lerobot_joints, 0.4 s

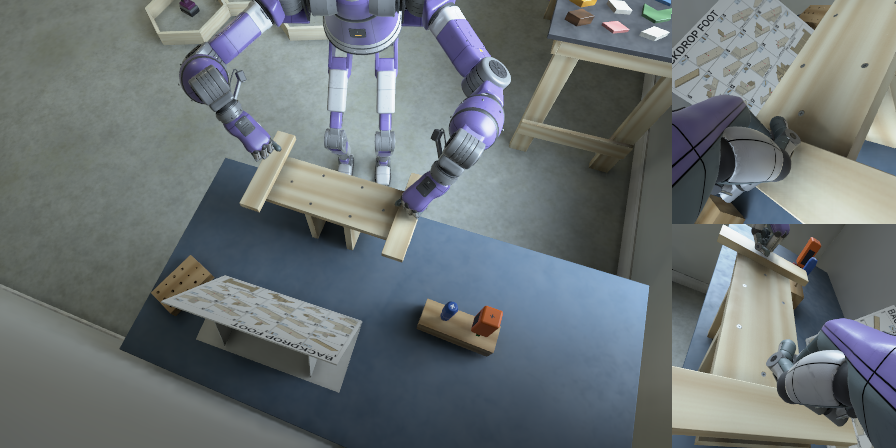R joints 102 47 -40 94 85 -88 -14, 566 -194 254, 1 1 -100, 61 79 1, 0, tips 41 81 88, 20 44 64, 6 40 64, -10 38 59. L joints 106 37 -52 66 -97 76 152, 662 199 183, 0 0 -100, -64 77 0, 0, tips 39 -81 87, 21 -43 64, 5 -40 64, -10 -38 59. Torso joints 345. Base. Camera 1165 132 1194, -40 -11 -91, -11 99 -8
{"right_j1.pos": 101.7, "right_j2.pos": 46.6, "right_j3.pos": -39.9, "right_j4.pos": 93.6, "right_j5.pos": 85.3, "right_j6.pos": -88.2, "right_j7.pos": -13.6, "right_grip.pos": 0, "right_thumb_x.pos": 40.6, "right_thumb_y.pos": 81.1, "right_thumb_z.pos": 87.9, "right_index_x.pos": 20.4, "right_index_y.pos": 43.5, "right_index_z.pos": 63.5, "right_middle_x.pos": 5.5, "right_middle_y.pos": 40.0, "right_middle_z.pos": 64.1, "right_ring_x.pos": -10.4, "right_ring_y.pos": 38.0, "right_ring_z.pos": 58.7, "left_j1.pos": 106.4, "left_j2.pos": 37.0, "left_j3.pos": -52.4, "left_j4.pos": 66.2, "left_j5.pos": -96.6, "left_j6.pos": 76.4, "left_j7.pos": 151.7, "left_grip.pos": 0, "left_thumb_x.pos": 38.7, "left_thumb_y.pos": -80.6, "left_thumb_z.pos": 86.6, "left_index_x.pos": 20.6, "left_index_y.pos": -43.4, "left_index_z.pos": 63.5, "left_middle_x.pos": 5.0, "left_middle_y.pos": -40.3, "left_middle_z.pos": 63.6, "left_ring_x.pos": -10.1, "left_ring_y.pos": -37.7, "left_ring_z.pos": 59.0, "t1.pos": 345.4, "forward.pos": 0.0, "left.pos": 0.0, "turn_left.pos": 0.0}

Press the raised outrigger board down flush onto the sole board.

{"right_j1.pos": 95.4, "right_j2.pos": 51.5, "right_j3.pos": -41.1, "right_j4.pos": 105.3, "right_j5.pos": 74.7, "right_j6.pos": -83.4, "right_j7.pos": 7.1, "right_grip.pos": 0, "right_thumb_x.pos": 39.8, "right_thumb_y.pos": 83.4, "right_thumb_z.pos": 85.6, "right_index_x.pos": 20.4, "right_index_y.pos": 42.1, "right_index_z.pos": 63.8, "right_middle_x.pos": 5.9, "right_middle_y.pos": 39.8, "right_middle_z.pos": 63.4, "right_ring_x.pos": -10.4, "right_ring_y.pos": 38.0, "right_ring_z.pos": 58.6, "left_j1.pos": 106.3, "left_j2.pos": 37.0, "left_j3.pos": -52.4, "left_j4.pos": 66.2, "left_j5.pos": -96.6, "left_j6.pos": 76.4, "left_j7.pos": 151.7, "left_grip.pos": 0, "left_thumb_x.pos": 37.5, "left_thumb_y.pos": -83.3, "left_thumb_z.pos": 84.0, "left_index_x.pos": 20.6, "left_index_y.pos": -42.3, "left_index_z.pos": 63.7, "left_middle_x.pos": 5.0, "left_middle_y.pos": -40.4, "left_middle_z.pos": 63.6, "left_ring_x.pos": -10.0, "left_ring_y.pos": -37.8, "left_ring_z.pos": 59.1, "t1.pos": 345.5, "forward.pos": 0.1, "left.pos": 0.0, "turn_left.pos": 0.0}
